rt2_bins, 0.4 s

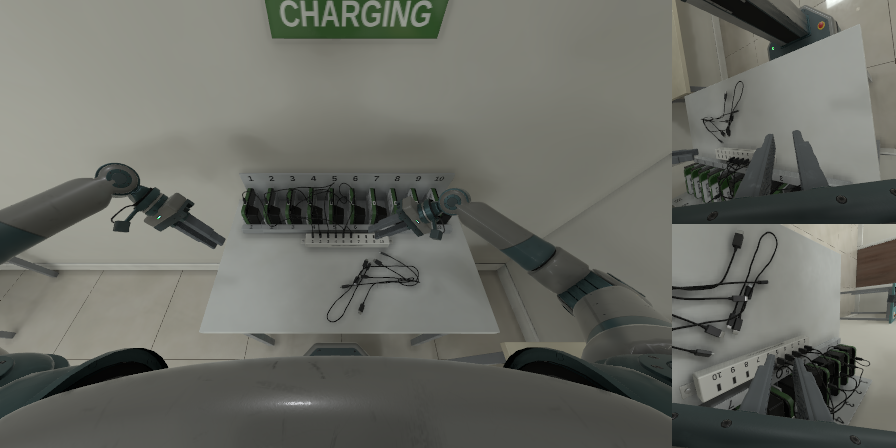R 528 -133 156, 5 73 -68, 21 66 72, 27. L 453 353 221, -15 -55 -82, 0 83 -55, 27. Base. Head 0 56. Camera 126 1 804, 56 0 -83, 0 -100 0

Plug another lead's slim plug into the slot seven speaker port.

0 96 134 109 123 196 61 202 128 128 128 128 128 128 202 128 128 128 128 128
